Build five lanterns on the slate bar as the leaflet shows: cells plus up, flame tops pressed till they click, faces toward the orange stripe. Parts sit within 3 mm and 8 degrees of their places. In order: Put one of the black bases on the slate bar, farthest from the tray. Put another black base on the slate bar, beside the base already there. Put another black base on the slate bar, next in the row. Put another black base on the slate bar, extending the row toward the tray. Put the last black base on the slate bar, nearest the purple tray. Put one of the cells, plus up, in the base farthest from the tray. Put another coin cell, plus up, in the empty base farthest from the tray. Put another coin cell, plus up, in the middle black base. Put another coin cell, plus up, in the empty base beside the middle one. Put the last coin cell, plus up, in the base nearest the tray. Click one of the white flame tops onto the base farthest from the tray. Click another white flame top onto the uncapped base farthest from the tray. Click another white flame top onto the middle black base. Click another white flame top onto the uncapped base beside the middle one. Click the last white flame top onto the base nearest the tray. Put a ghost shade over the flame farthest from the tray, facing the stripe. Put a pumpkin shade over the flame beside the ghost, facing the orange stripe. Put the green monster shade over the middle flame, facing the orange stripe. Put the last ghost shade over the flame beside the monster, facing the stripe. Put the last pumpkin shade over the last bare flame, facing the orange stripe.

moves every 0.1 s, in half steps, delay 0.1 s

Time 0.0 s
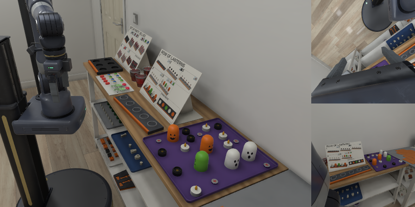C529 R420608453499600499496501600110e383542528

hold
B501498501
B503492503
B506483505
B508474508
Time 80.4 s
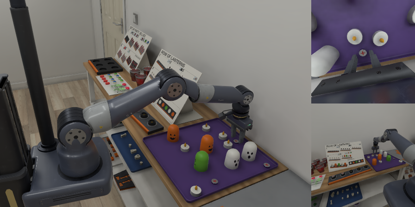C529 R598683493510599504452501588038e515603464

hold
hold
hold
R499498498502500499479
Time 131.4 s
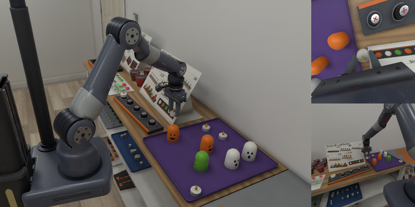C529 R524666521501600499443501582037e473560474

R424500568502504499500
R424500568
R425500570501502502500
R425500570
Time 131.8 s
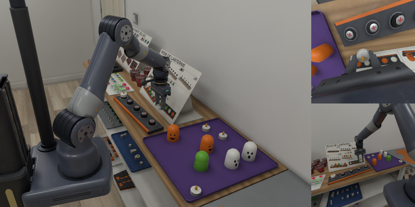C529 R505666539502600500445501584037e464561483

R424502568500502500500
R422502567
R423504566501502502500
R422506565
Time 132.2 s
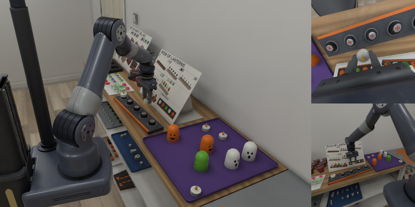C529 R488667555502600499446501584037e457564492

R425508561
R429510555
R443510543
R459510529
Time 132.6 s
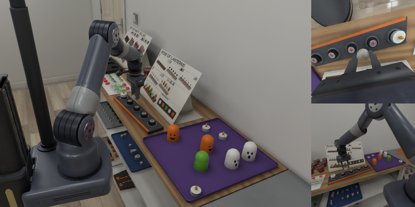C529 R474669567501600500447501585037e452568498

R473510518
R485510510
R493508504
R496506500
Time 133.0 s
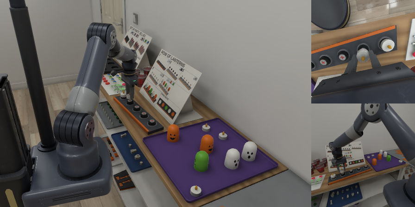C529 R468671572501600500447501585037e449571501

R499502498
hold
hold
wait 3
R501510497501502497500
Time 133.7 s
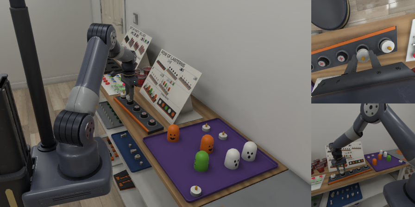C529 R468672572501600500447500585037e449571502

R503522496
R501522497
R501516497
R499516498
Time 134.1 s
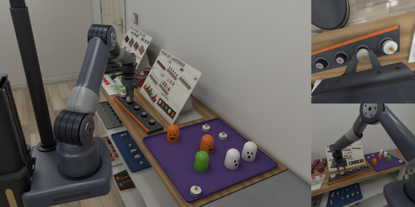C529 R468676572502600500448501585037e450573503

R499518498
R499522498
R499526498
R499526498
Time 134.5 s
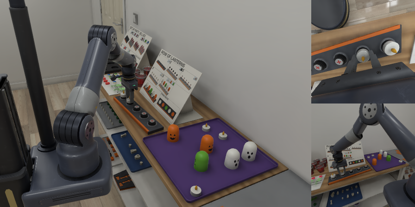C529 R468678572502600501448501585037e450573504

hold
R499518498499500503500
R499510498
R499504498
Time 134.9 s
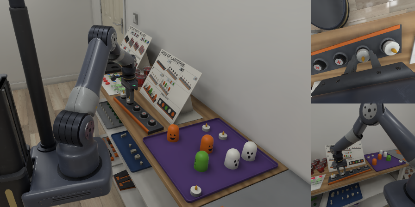C529 R468678572502600500448501585037e450573504

R499498498
hold
hold
R499498498500500500510
hold
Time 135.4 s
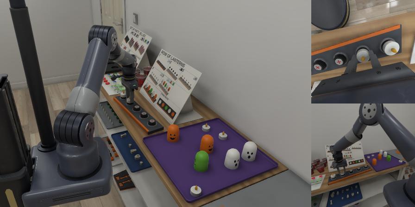C529 R468678572501600500448501585037e450573504

hold
R499498498
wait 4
R501500497
hold
hold
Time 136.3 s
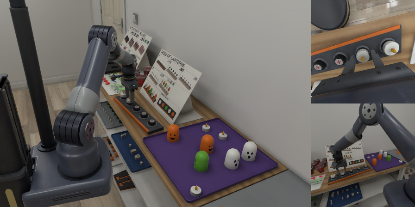C529 R468678572501600500448501585047e450573504

R501498497
hold
R499496498
R499482498
R501466497
R508448489
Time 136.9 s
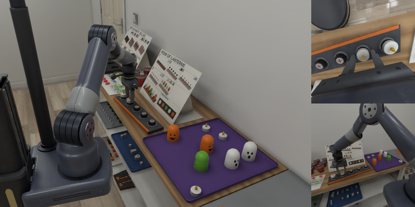C529 R468675572501600500448501585047e450573503

R520438477
R540448458
R559468438
R569482426
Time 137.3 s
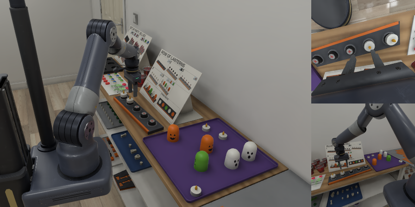C529 R476664563501600500448501585047e452564494

R569492422
R569498422
R570498421500500500507
R571498418
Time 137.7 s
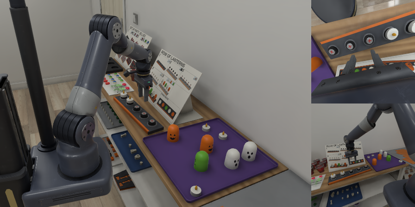C529 R489663549501600500448501585047e456560486

R570498421
R571498423
R574498424
R575498426
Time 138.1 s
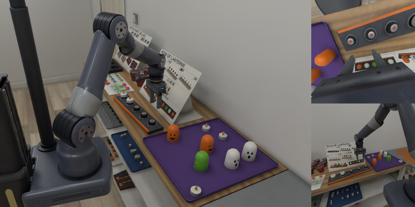C529 R507663530501600500447500585054e464556476

R578498426
R579500430
R582500435
R586500440
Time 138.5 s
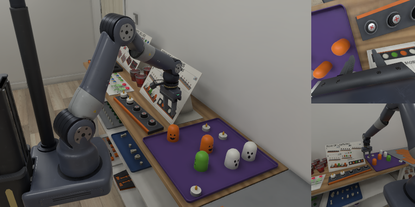C529 R522663517501600500447500585054e469557471

R591502444
R593502453
R593504459
R597506466
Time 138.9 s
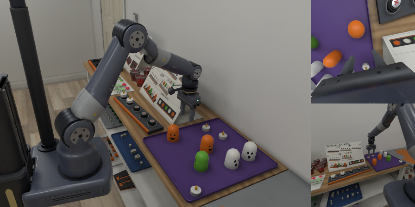C529 R545664504501600500447501585054e483563467

R599508474
R602510481
R601514488
R598520495
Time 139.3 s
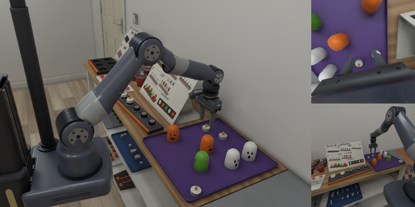C529 R564665500500600499448501585054e493571467

R587524500
R566528503
R542526504
R521522503501500497500
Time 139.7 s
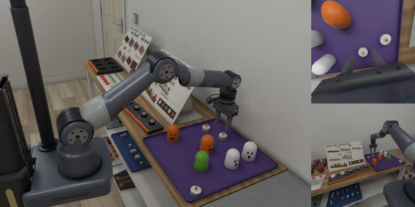C529 R582672501500600499448501585054e507591469

R509518500
R502512499
R500508500
R499504498
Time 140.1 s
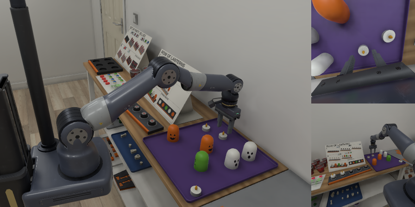C529 R583675501501600499448501585054e508593469

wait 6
R497498499
hold
hold
R497498499
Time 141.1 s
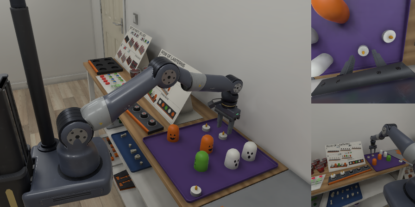C529 R583675501501600499448501585054e508593469

hold
R498500501
R500512500
R500526500
R499534498
R499536498
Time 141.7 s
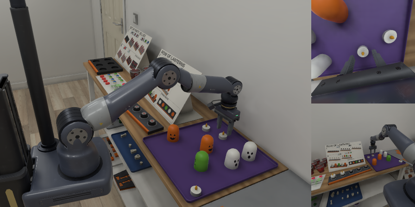C529 R583678501501600499448501585054e509595470

R499528498
R499516498
R499504498
hold
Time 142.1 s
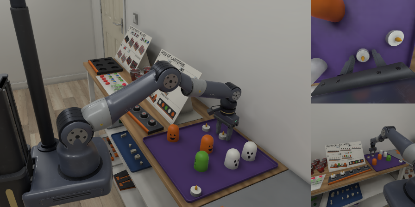C529 R584685501501600499448501585054e510598470

hold
R499498498500500500474
hold
hold
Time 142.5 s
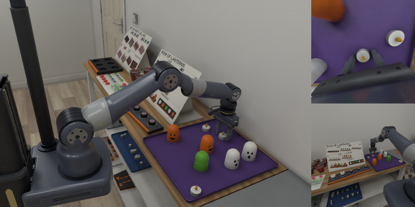C529 R584685501501600499448501585043e510598470

hold
hold
hold
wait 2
R497482499
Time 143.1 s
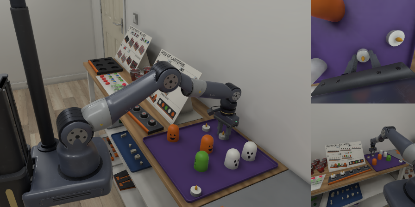C529 R584685501501600499448501585037e510598470

R493466499
R473448500
R449442500
R426444503
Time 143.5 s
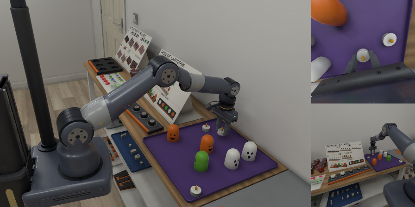C529 R578675502502600499448501585037e505588469

R409456505
R402468508
R400476513
R398484519
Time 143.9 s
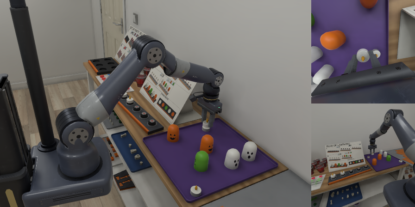C529 R558668504502600499448501585037e491571469

R399488521
R399490525
R401492530
R404494536
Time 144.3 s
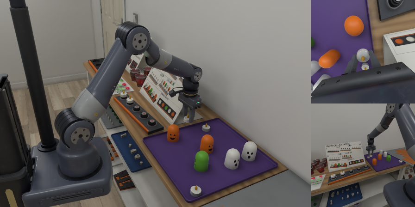C529 R539667509502600499448501585037e482563469

R403496538
R406498544
R410500548
R412500552
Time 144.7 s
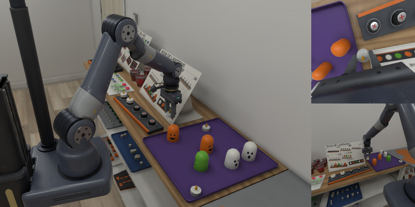C529 R516666520502600499448501585037e468557473

R414500556
R418500560
R420502564
R425504566
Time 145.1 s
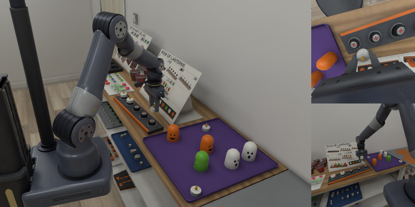C529 R500667532502600499448501585037e462556477

R427506569
R433508568
R440510563
R453510550
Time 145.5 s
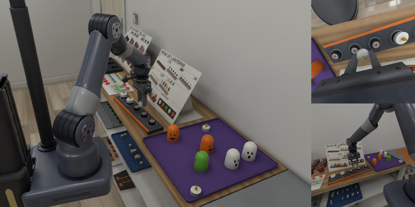C529 R485669547502600500448501585037e456559485

R469510537
R482512522
R488510512
R495508504
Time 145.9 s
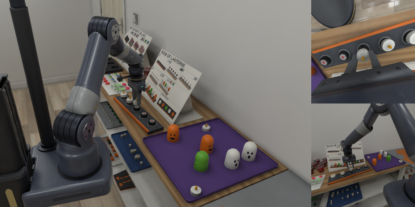C529 R478671555501600500448501585037e454563491

R498506501
R499504498
hold
hold
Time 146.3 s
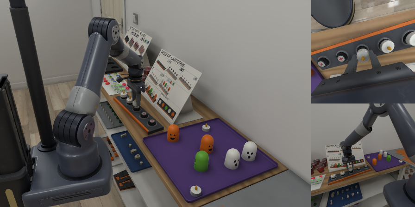C529 R478673555501600500447501585037e454564492

R501498497
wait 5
R501500497
hold
hold
hold
R501510497
R503520496
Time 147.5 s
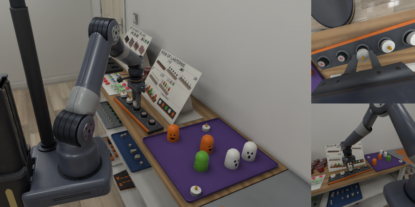C529 R478673555501600500447501585037e454564492

R503522496
R501516497
R499514498
R499516498
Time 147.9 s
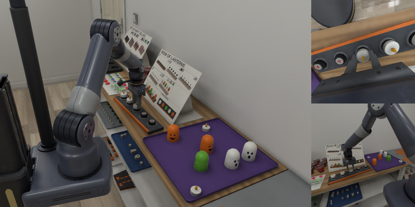C529 R479677555501600500447501585037e455565494

R499520498
R499526498
hold
hold
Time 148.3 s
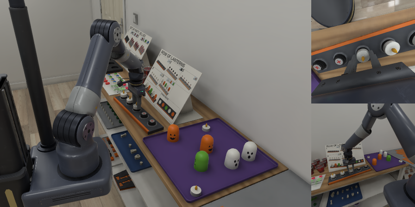C529 R479678555502600500447501585037e455566495

R499518498
R499510498
R499504498
R499500498
R499498498
hold
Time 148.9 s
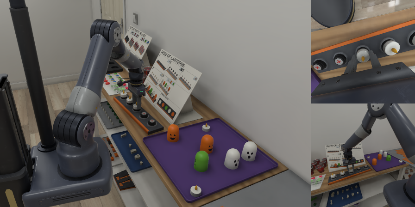C529 R479678555501600500448501585037e455566495

hold
R499498498500500500510
hold
hold
R499500498
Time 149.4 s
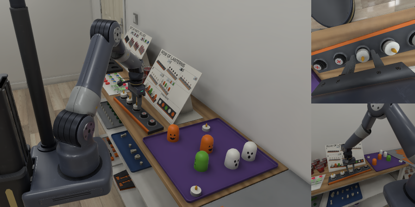C529 R479678555501600500448501585047e455566495

hold
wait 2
R499480498
R500462496
R506444484
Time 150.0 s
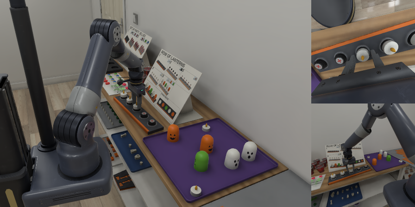C529 R478675555501600500448501585047e455565494

R514438469501504502500
R526450440501512502500
R537470415500520500500
R542486404500528500500
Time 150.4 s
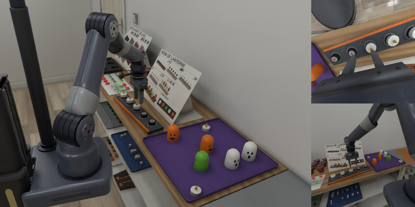C529 R483664546501600500453500588047e454558485

R545494400500532500500
R544498398498534501500
R544498398497534499500
R544498398499534498500
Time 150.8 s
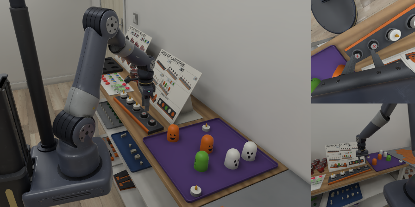C529 R493663521501600500478500598047e456551469

R544498398500534500500
R544500398500534500500
R546500398499534498500
R546498398497536499500
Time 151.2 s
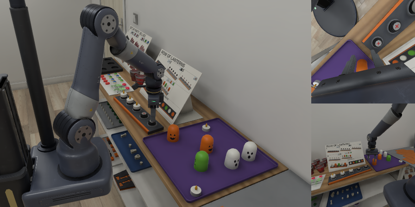C529 R502663502501600500501500600047e457548461

R545498400498534501500
R545500400500534500500
R544502398499534498500
R547500399497534499500
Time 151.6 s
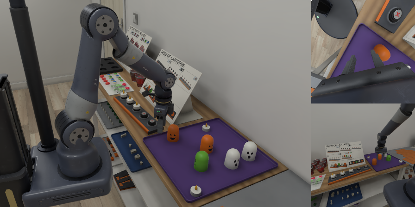C529 R511664480500600500527500596047e458547452

R547500399497534499500
R547504399499534498500
R547504397499536498500
R547506399498534501500
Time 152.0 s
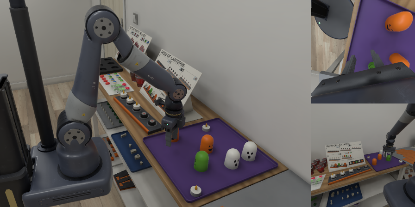C529 R521664458500600500551500586047e462547445

R547508399498534501500
R547510401499532498500
R547514401499528498500
R546518402497522499500
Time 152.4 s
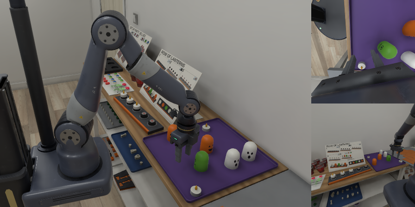C529 R530666437500600500571500571047e469549438

R543522410497514499500
R535526430499508498500
R525530450
R513526471
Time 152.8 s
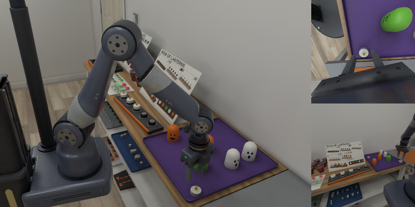C529 R538671419500600500577500563047e478554430

R505522487
R503514496
R502510499
hold
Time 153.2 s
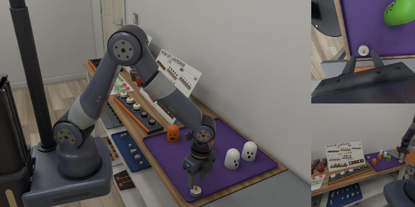C529 R540676416501600499577500563047e482557427

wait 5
R498500501
hold
R498500501
hold
hold
R500512500
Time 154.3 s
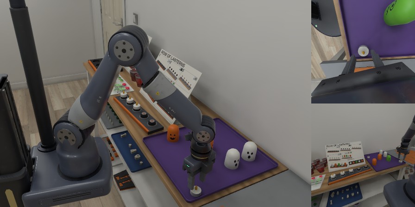C529 R540676417501600499577500563047e483557428

R502528499
R502536499
R500536500
R498528501
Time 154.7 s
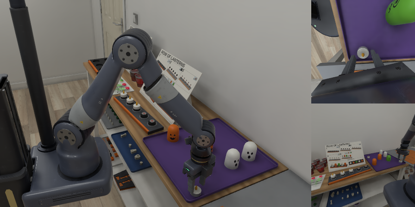C529 R540681417500600499577500564047e486559427

R498516501
R499506498
hold
hold
